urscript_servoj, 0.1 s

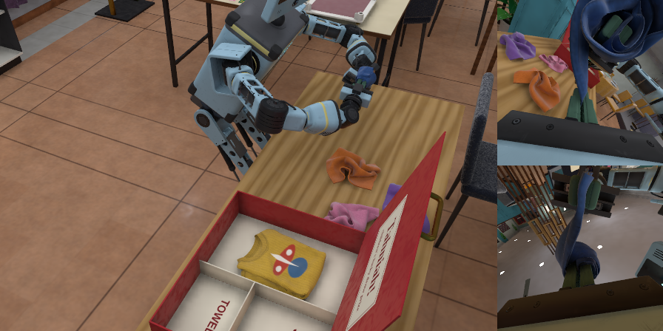R joints 126 48 -111 102 -139 -47 -124, 518 -60 1100, 2 97 26, -100 -1 10, 4. L joints 96 35 -76 108 -60 21 -18, 484 -67 1008, 7 -99 -14, -86 -13 49, 3. Torso joints 383. Base. Camera 785 -1650 2056, -32 67 -67, 90 43 0
servoj([2.1959, 0.8299, -1.9394, 1.7766, -2.4223, -0.8242, -2.1718]) # right
rq_move(247) # right
servoj([1.6841, 0.6039, -1.3215, 1.8885, -1.0444, 0.3746, -0.3095]) # left
rq_move(249) # left
set_torso([0.383])
set_base([0.000, 0.000, 0.0000])

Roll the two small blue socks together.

servoj([2.2015, 0.8303, -1.9439, 1.7780, -2.4255, -0.8187, -2.1635]) # right
rq_move(255) # right
servoj([1.7925, 0.6387, -1.3841, 1.9150, -1.0101, 0.4254, -0.1312]) # left
rq_move(255) # left
